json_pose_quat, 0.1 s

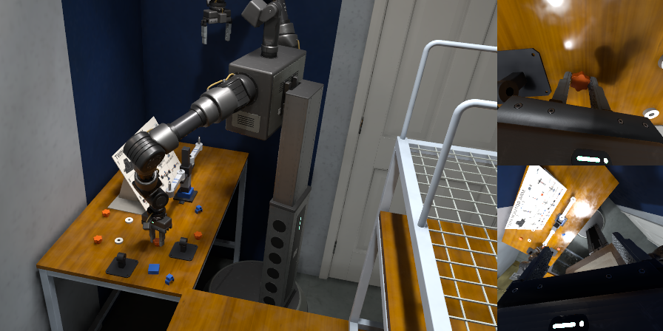R 330 -80 1481, 0 0 -100, -40 -92 0, 110. L 248 475 822, 0 0 -100, 100 -3 0, 32. Base. Camera -619 1626 2013, 35 -79 -50, -89 -44 7
{"right": {"position": [0.330, -0.080, 1.481], "rotation": [0.002, -0.979, 0.206, 0.000], "gripper": 0.110}, "left": {"position": [0.248, 0.475, 0.822], "rotation": [0.001, 0.718, 0.696, 0.000], "gripper": 0.032}, "base": [0.000, 0.000, 0.000]}

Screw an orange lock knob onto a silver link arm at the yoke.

{"left": {"position": [0.249, 0.475, 0.823], "gripper": 0.022}}
